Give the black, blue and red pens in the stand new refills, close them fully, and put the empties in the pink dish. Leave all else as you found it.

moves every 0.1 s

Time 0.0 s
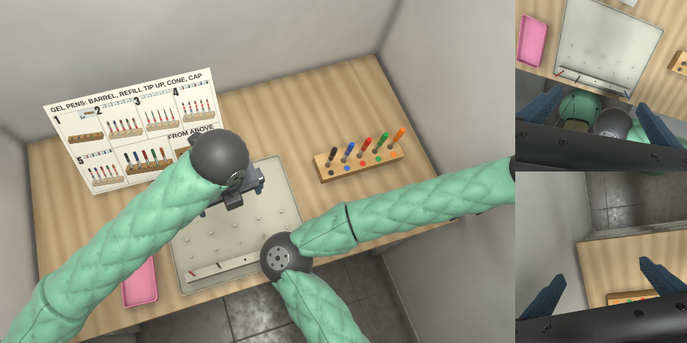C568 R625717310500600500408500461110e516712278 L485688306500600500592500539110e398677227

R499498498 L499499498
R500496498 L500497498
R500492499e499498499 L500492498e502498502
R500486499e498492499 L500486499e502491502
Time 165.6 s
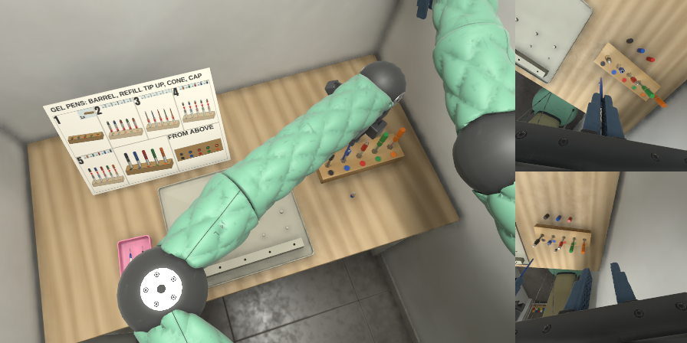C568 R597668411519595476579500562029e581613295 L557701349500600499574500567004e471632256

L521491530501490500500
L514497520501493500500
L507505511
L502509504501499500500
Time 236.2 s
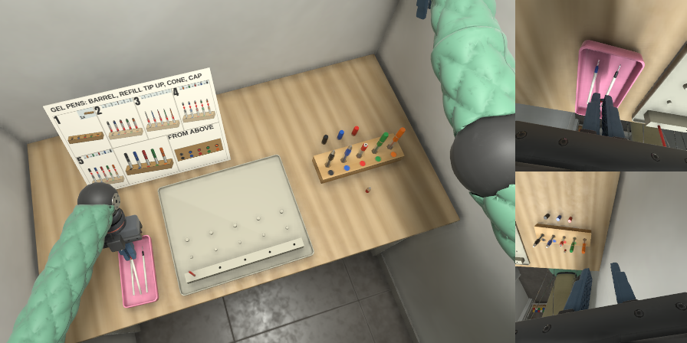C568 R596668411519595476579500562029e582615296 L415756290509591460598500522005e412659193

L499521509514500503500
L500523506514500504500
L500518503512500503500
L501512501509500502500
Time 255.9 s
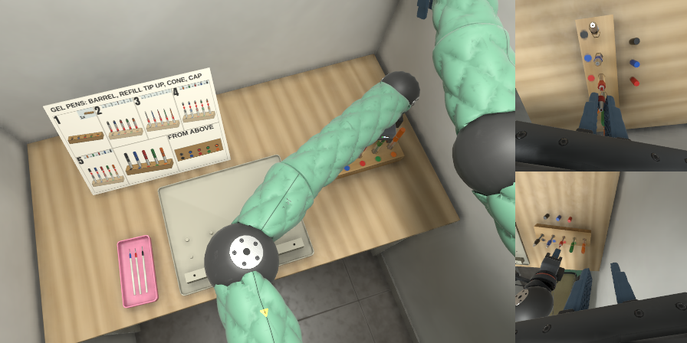C568 R597668411519595476579500562029e581613295 L576730363500600500506500600011e494651268

hold
hold
hold
L500499499
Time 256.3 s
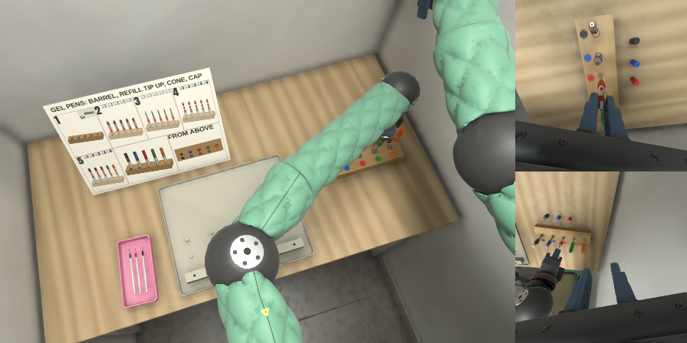C568 R597669411519595475579500562029e581613295 L576731363500600500507500600011e494652268

hold
hold
hold
L499504498
L498510498
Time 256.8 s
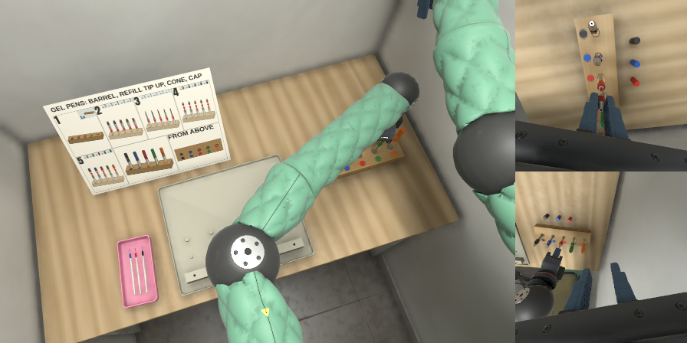C568 R597668411519595476579500562029e581613295 L576732363500600500507500600011e494652268

L498512498
L499511499
L500510499
L500510498
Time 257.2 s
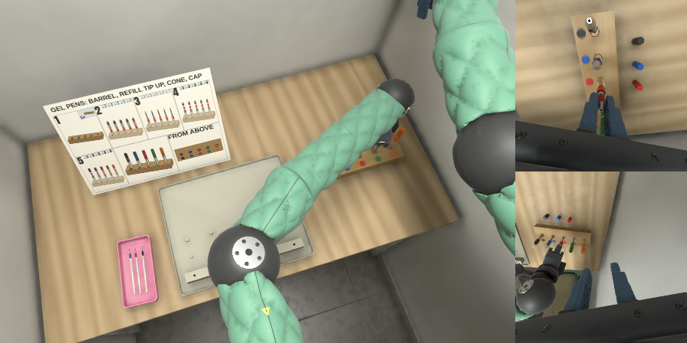C568 R597668411519595476579500562029e581613295 L576738363500600500507500600011e494656268

L499509498
L499508498500504500500
L500504499500523500500e512508504
L500501499500544500500e509507502
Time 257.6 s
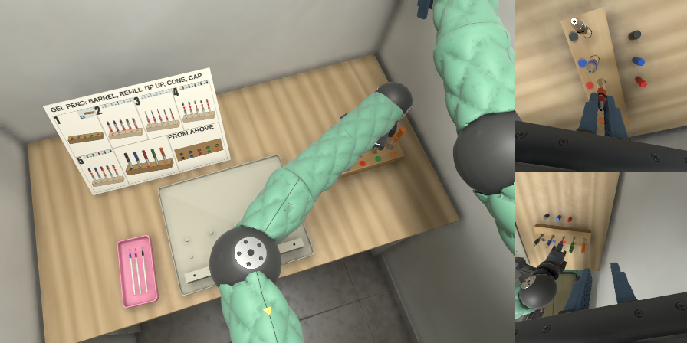C568 R597668411519595476579500562029e581613295 L576740363500600500529500596011e495657268

L500501499500554500500
L500501499500557500500e507511501
L500501499500556500500
L500501498500556500500e508511502
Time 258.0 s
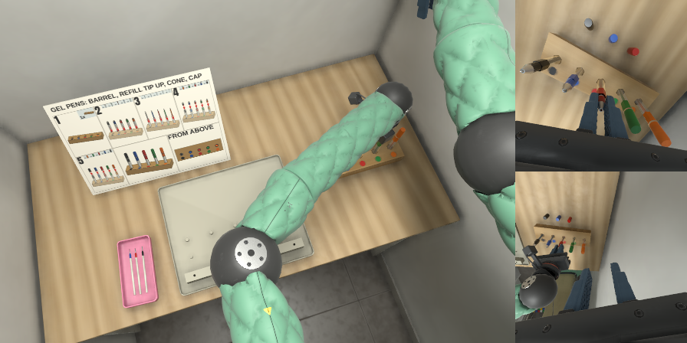C568 R597668411519595476579500562029e582613295 L576741363500600500590500543011e495658268

L500501498500557500500e508510502
L500501498500556500500
L500501498500557500500e508510502
L499501498500557500500
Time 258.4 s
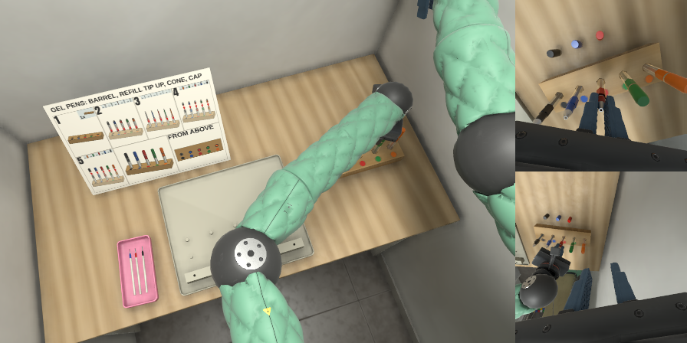C568 R597668411519595476579500562029e582614295 L576741363500600500593500463011e495659268

L499501498500557500500e508509502
L499501498500557500500
L500501499500557500500e508508501
L500501498500558500500
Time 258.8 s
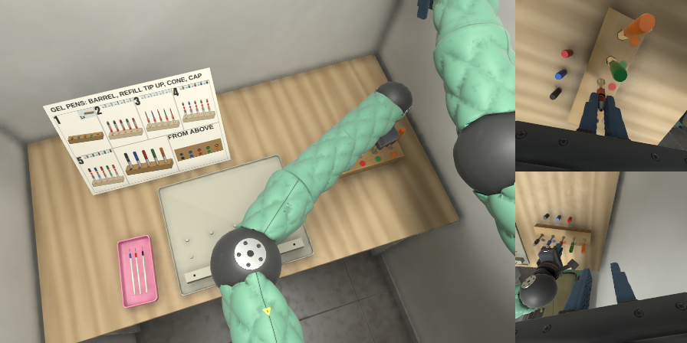C568 R597669411519595476579500562029e581613295 L576741363500600500534500406011e495659268

L500501498500556501500e508508501
L499501498501556500500
L499501498500557500500e508508502
L499501498500556500500
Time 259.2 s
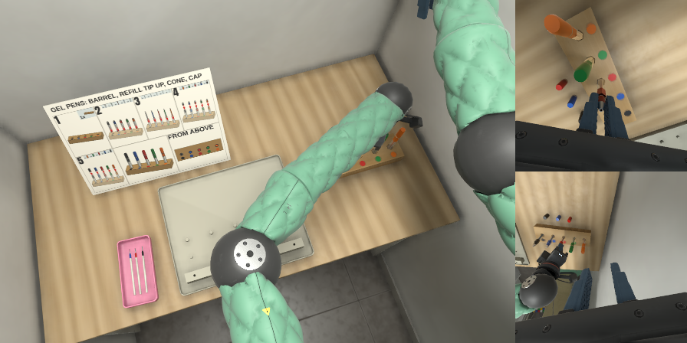C568 R597668411519595476579500562029e581613295 L576741363500600500454500411011e495659268

L500501499500557500500e509508502
L499501498500556500500
L500501499501556500500e509508503
L499501499501557500500
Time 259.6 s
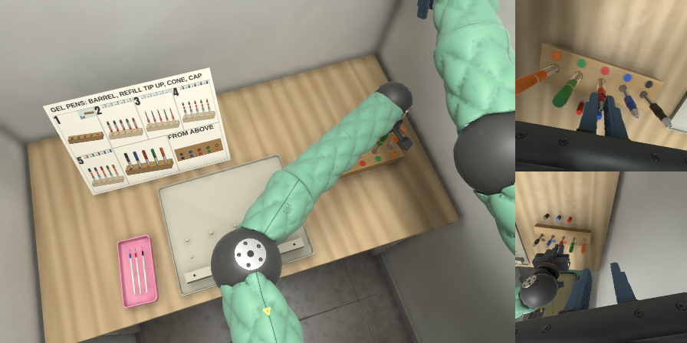C568 R597668411519595476579500562029e581613295 L576741363500600500403500475011e495660268

L499501498500556500500e508508502
L499501498500552500500
L500501499501535500500
hold
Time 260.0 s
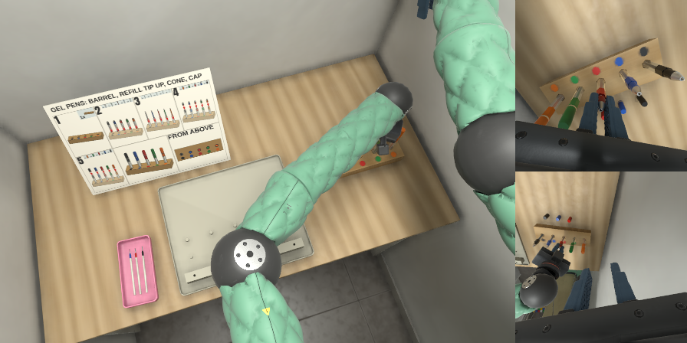C568 R597668411519595476579500562029e581613295 L576741363500600500406500534011e495660268

L500501498500502500500
hold
hold
L500500498500500500511
hold
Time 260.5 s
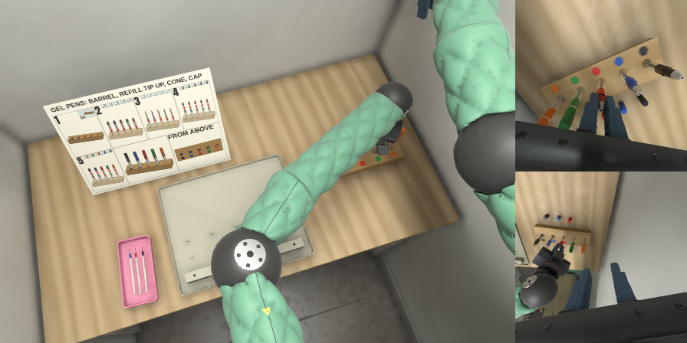C568 R597668411519595476579500562029e581613295 L576741363500600500406500534011e495660268

hold
hold
L499498499501496500500
L499498499501477500500e509505503
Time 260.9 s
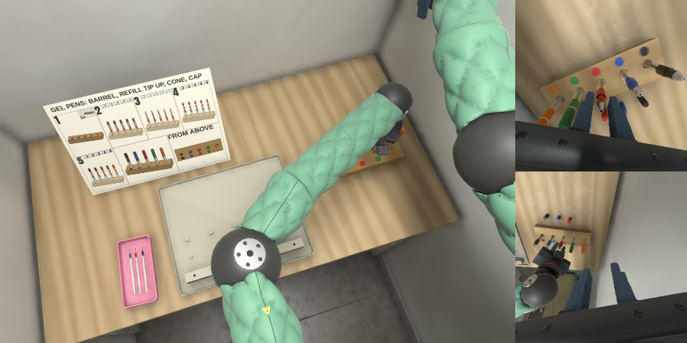C568 R597669411519595475579500562029e581613295 L576742363500600500405500532022e495660268

L500498498500456500500
L500497498500446500500e510506503
L500499498500445500500
L500497499500444500500e507505501
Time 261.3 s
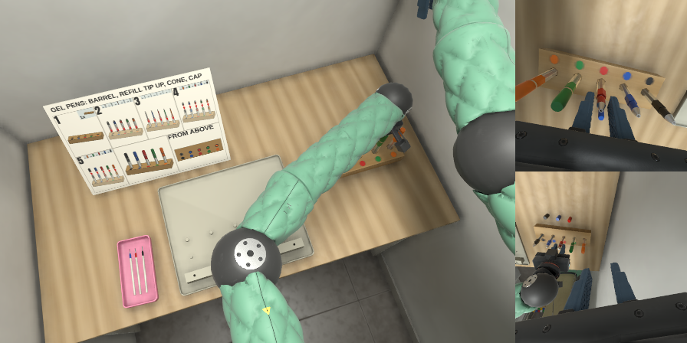C568 R597668411519595476579500562029e581613295 L576741363500600500408500462022e495660268

L499499498500444500500
L499497499500443500500e508505502
L499498498500443500500
L500498498500444500500e510506503
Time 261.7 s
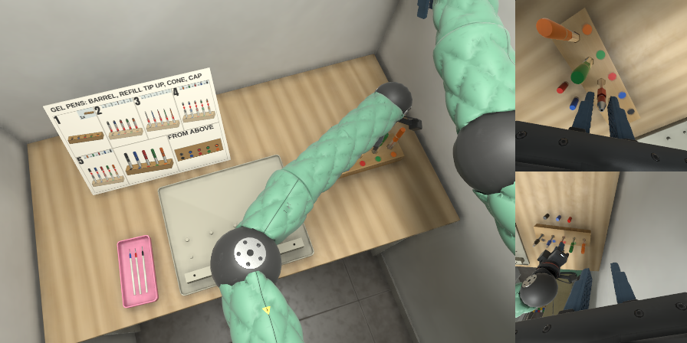C568 R597668411519595476579500562029e581613295 L576741363500600500466500406022e495659268

L500499498500444500500
L500498499500444500500e509505503
L499499498500444500500
L499497499500445500500
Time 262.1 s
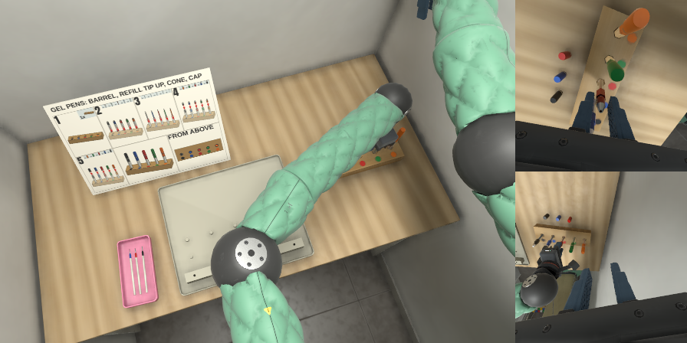C568 R597669411519595476579500562029e581614295 L576742363500600500547500412022e495659268

L499497499500444500500e508507502
L500499498500443500500
L500498498500444500500e510505503
L499498499500445500500
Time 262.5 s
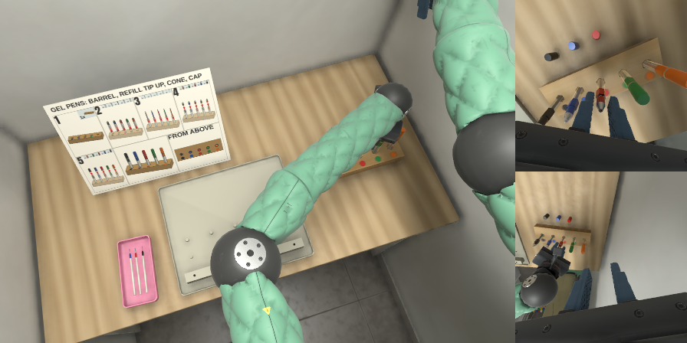C568 R597668411519595476579500562029e581613295 L576741363500600500597500477022e495659268

L499497499500445500500e509505503
L500499498500444500500
L500498499500445500500e507506501
L500497499500444500500
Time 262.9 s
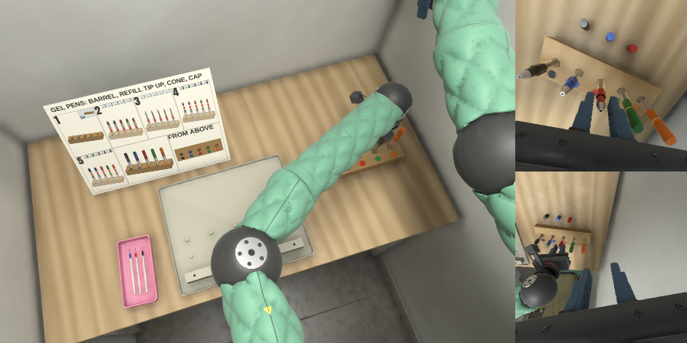C568 R597668411519595476579500562029e581613295 L576741363500600500583500555022e495658268

L500497498500444500500e508506502
L500498498500444500500
L499498498501448500486e508506503
L499498498501466500500
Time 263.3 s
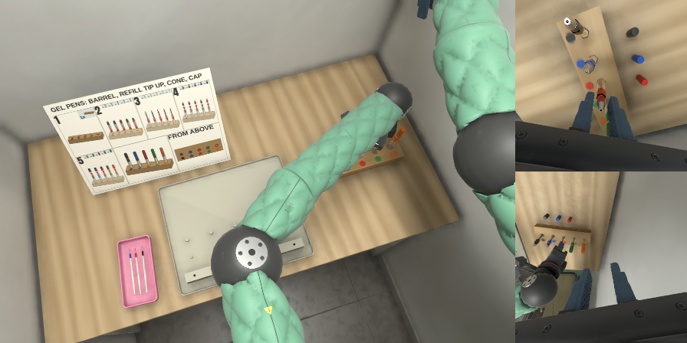C568 R597668411519595476579500562029e581613295 L576741363500600500517500599022e495658268

L499497499500488500500
L500499499
L500499499500504500500
L500498498500524500500
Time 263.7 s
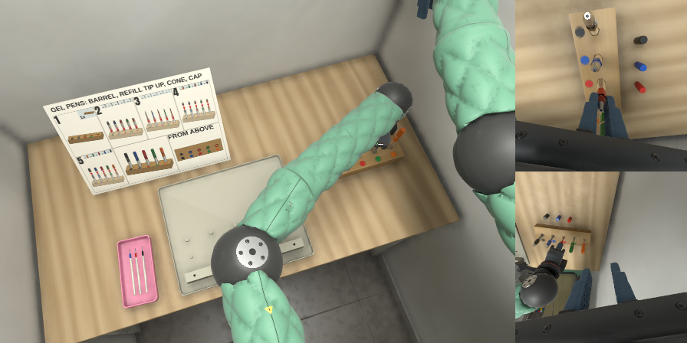C568 R597668411519595476579500562029e581613295 L576741363500600500508500600011e496658268

L500498498500544500500e507508501
L499498499501554500500
L500498499500557500500e509507502
L500498498500556500500
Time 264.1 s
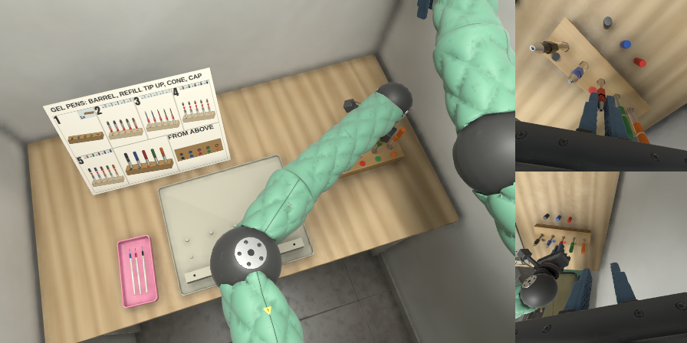C568 R597668411519595476579500562029e581613295 L576741363500600500573500568011e495658268

L500498499500555500500e509509502
L499499499500555500500
L499499499500556500500e508509502
L499499498500557500500
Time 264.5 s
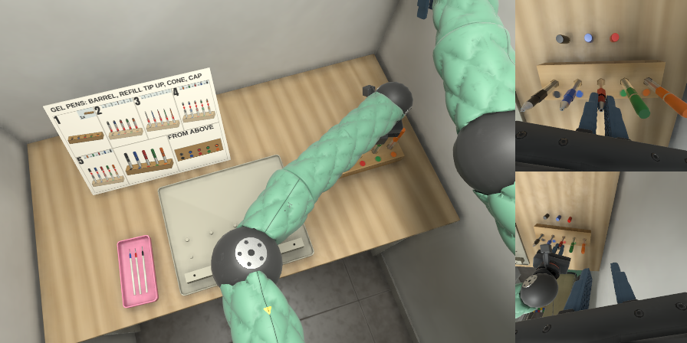C568 R597668411519595476579500562029e581613295 L576741363500600500600500493011e495659268

L500499498500556500500e507508501
L500498498500557500500
L500498499500555500500e509508502
L499498499500556500500
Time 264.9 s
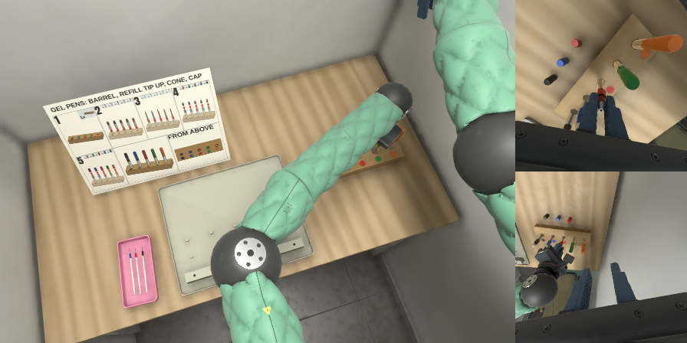C568 R597668411519595476579500562029e581613295 L576741363500600500562500421011e495659268

L500498498500556500500e507507501
L500499498500556500500
L500499499500556500500e508507501
L499499499500555500500
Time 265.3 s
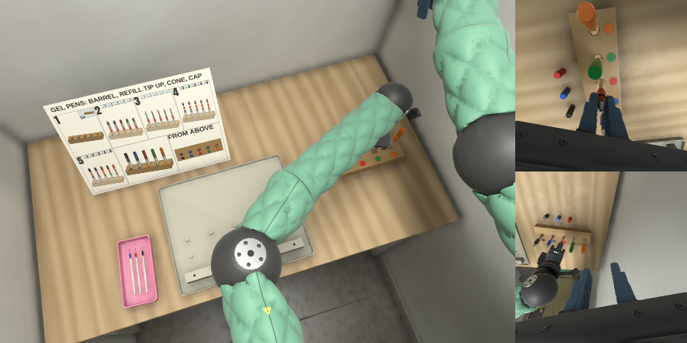C568 R597668411519595476579500562029e581613295 L576741363500600500483500401011e495660268

L499498498500556500500e508507502
L500498498500555500500
L500498499501556500500e509508503
L500499498500557500500
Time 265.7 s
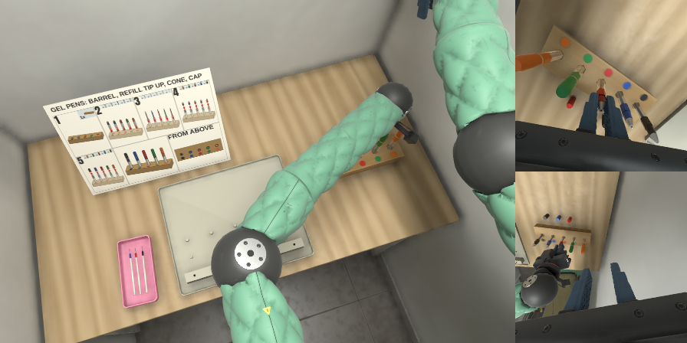C568 R597668411519595476579500562029e581613295 L576741363500600500415500447011e495660268

L499498498500555500500e509507503
L499499499500555499500
L500498499500552499500e509507503
L500499498500532500500
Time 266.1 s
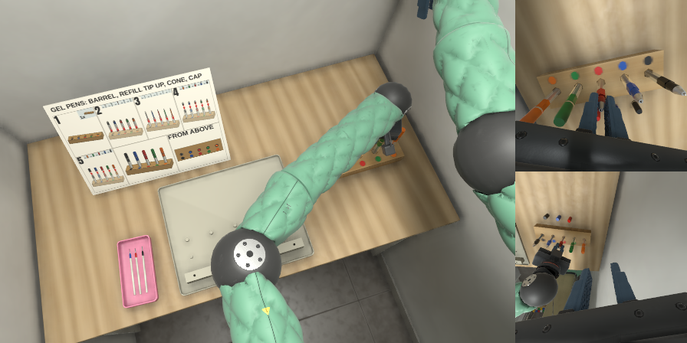C568 R597668411519595476579500562029e581613295 L576741363500600499403500524011e495660268

L500498498501513500500
hold
L499498499500500500500
hold
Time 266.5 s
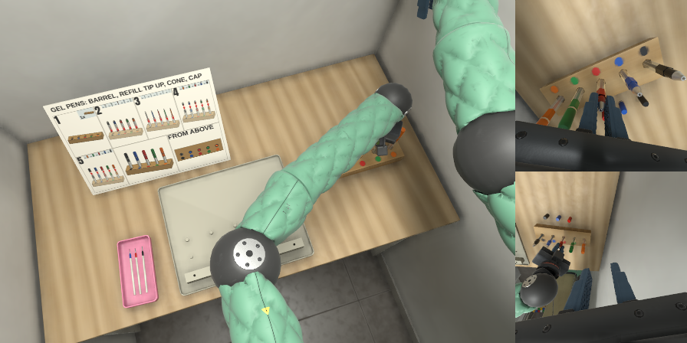C568 R597668411519595476579500562029e581613295 L576741363500600500406500535011e495660268

hold
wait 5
L499497498500500500515
L499497498500500500511
hold
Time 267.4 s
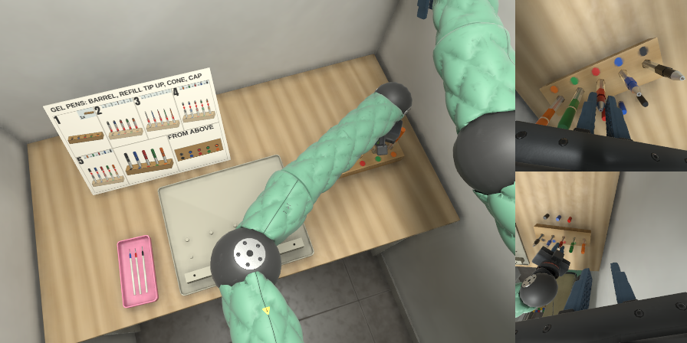C568 R597668411519595476579500562029e581613295 L576741363500600499406500535024e495660268

hold
L500499498501488500500
L500499499501466500500
L500498499500449500500e510507503
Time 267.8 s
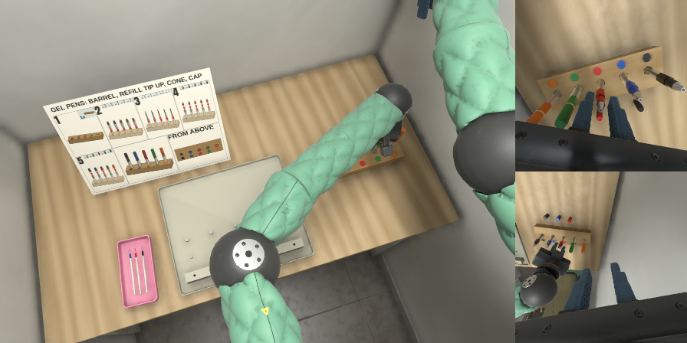C568 R597668411519595476579500562029e581613295 L576741363500600500401500512022e495660268

L500498499500445500500
L500498498500445500500e509505503
L499499498500444500500
L499497499500443500500e507506501
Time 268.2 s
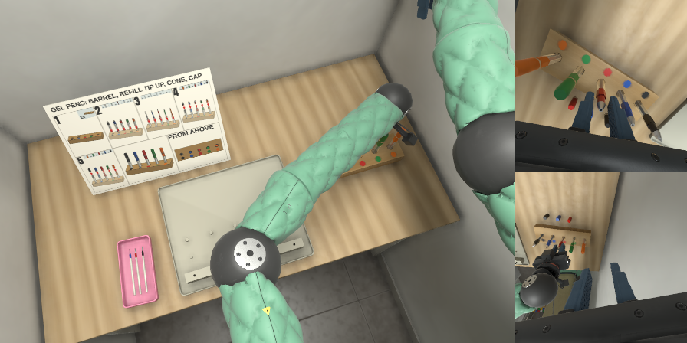C568 R597669411519595476579500562029e581613295 L576741363500600500424500435022e495660268

L499498498500444500500
L500498498500444500500e510506503
L500499498500444500500
L500498499500445500500e510506503
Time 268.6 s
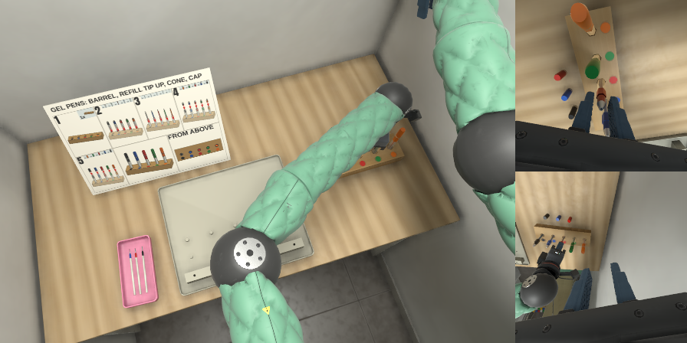C568 R597668411519595476579500562029e581612295 L576741363500600500498500400022e495659268

L500499498500445500500
L500497499500444500500e507506501
L499498498500444500500
L499498499500445500500e507506501
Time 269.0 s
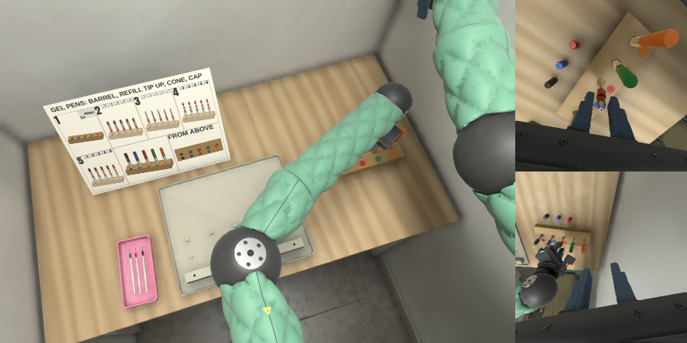C568 R597669411519595476579500562029e581613295 L576741363500600500572500431022e495659268

L499498499500445500500
L500498498500444500500e510505503
L500498498500445500500
L500498499500443500500e509506502
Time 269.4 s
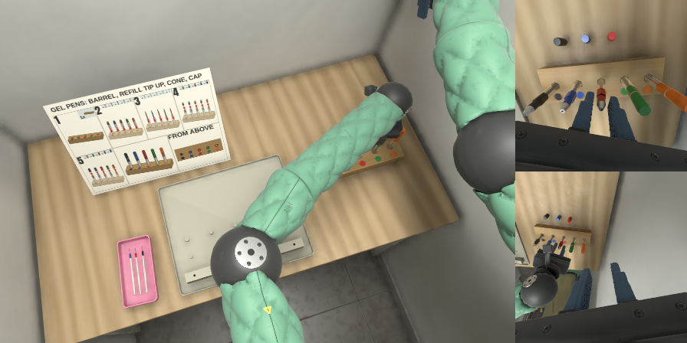C568 R597668411519595476579500562029e581612295 L576741363500600500600500507022e495658268

L499500498500445500500
L499498499501445500500e508506503
L499498498501444500500
L500497498500444500500e508506502
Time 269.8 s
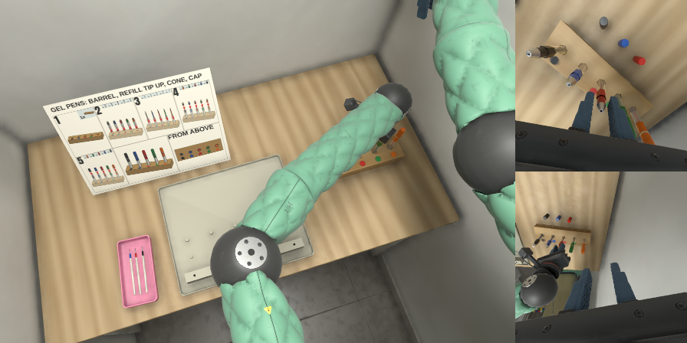C568 R597669411519595476579500562029e581613295 L576741363500600500562500578022e495658268

L500497499500444500500
L500498499500456500486e510504503
L500498498500479500500
hold
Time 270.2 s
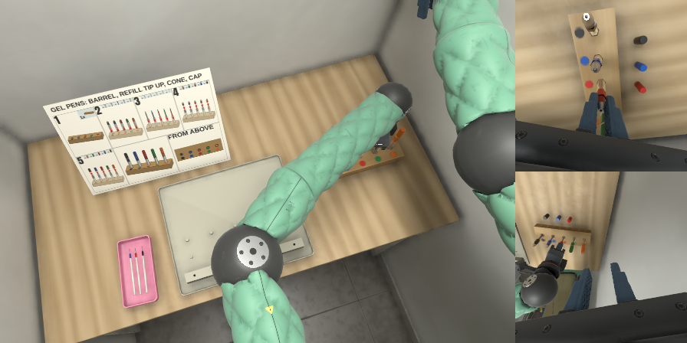C568 R597668411519595476579500562029e581613295 L576741363500600500507500600011e496657268

hold
L499499499500513499500
L499499499500535499500
L499499498501550500500e508510503
